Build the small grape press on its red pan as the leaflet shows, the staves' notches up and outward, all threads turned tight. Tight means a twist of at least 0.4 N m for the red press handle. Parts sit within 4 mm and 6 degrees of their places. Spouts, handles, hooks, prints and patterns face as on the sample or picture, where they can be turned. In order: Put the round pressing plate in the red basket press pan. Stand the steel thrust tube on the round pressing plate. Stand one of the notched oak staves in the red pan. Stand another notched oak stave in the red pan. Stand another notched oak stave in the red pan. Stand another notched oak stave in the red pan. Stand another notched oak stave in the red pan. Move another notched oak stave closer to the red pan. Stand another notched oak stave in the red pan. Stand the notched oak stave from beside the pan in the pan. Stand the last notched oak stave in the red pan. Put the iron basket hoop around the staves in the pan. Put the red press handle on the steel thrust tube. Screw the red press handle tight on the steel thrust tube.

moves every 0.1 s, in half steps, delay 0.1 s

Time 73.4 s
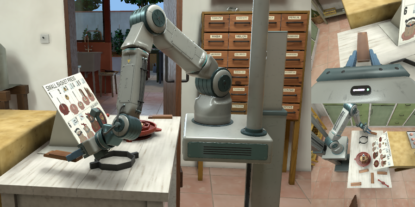C512 R435600508422553535541500591037e495491528

R538548468500510500500
R517538486e490538478
R504522495
R500508500
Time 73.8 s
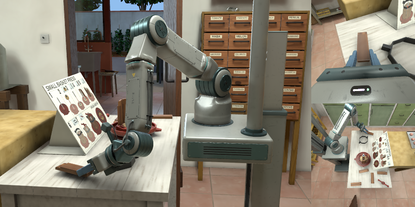C512 R444609500426553541548500588037e495500519

hold
hold
hold
R500504500
R500508500
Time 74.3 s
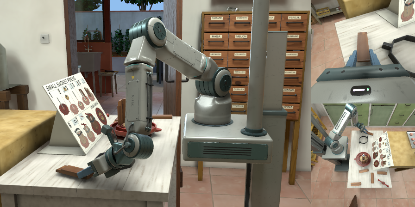C512 R444610500426553541548500588037e494501519

R500510500
R500510500
R500510500
R500510500
